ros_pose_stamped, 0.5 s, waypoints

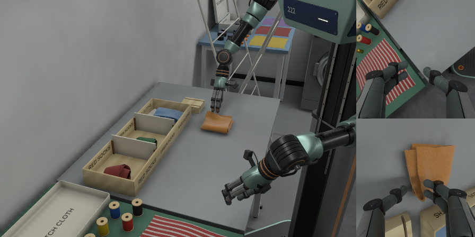R 176 -429 49, 30 33 -90, 61 66 44, 31, tips 0 -24 145, 12 23 146, -12 23 146. L 431 168 106, 33 -42 -85, -94 -8 -33, 29, tips 0 24 145, 12 -22 147, -12 -23 147. Base. Camera 857 807 800, -32 -81 -50, -93 37 -1
right_pose: {position: {x: 0.1760, y: -0.4290, z: 0.0489}, orientation: {x: 0.353, y: 0.907, z: 0.213, w: 0.083}}
right_gripper: {position: 0.0305}
right_thumb: {thumb_x: 0.0000, thumb_y: -0.0244, thumb_z: 0.1455}
right_index: {index_x: 0.0115, index_y: 0.0231, index_z: 0.1463}
right_middle: {middle_x: -0.0115, middle_y: 0.0234, middle_z: 0.1465}
left_pose: {position: {x: 0.4306, y: 0.1679, z: 0.1058}, orientation: {x: 0.680, y: -0.679, z: 0.274, w: 0.031}}
left_gripper: {position: 0.0290}
left_thumb: {thumb_x: 0.0000, thumb_y: 0.0236, thumb_z: 0.1453}
left_index: {index_x: 0.0115, index_y: -0.0224, index_z: 0.1469}
left_middle: {middle_x: -0.0115, middle_y: -0.0227, middle_z: 0.1465}
base: {forward: 0.0000, left: 0.0000, turn_left: 0.000}

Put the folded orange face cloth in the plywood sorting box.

right_pose: {position: {x: 0.1738, y: -0.4024, z: 0.0725}, orientation: {x: 0.358, y: 0.921, z: 0.140, w: 0.055}}
right_gripper: {position: 0.0333}
right_thumb: {thumb_x: 0.0000, thumb_y: -0.0264, thumb_z: 0.1455}
right_index: {index_x: 0.0115, index_y: 0.0251, index_z: 0.1463}
right_middle: {middle_x: -0.0115, middle_y: 0.0254, middle_z: 0.1464}
left_pose: {position: {x: 0.4306, y: 0.1679, z: 0.1058}, orientation: {x: 0.680, y: -0.679, z: 0.274, w: 0.032}}
left_gripper: {position: 0.0293}
left_thumb: {thumb_x: 0.0000, thumb_y: 0.0229, thumb_z: 0.1453}
left_index: {index_x: 0.0115, index_y: -0.0218, index_z: 0.1468}
left_middle: {middle_x: -0.0115, middle_y: -0.0228, middle_z: 0.1465}
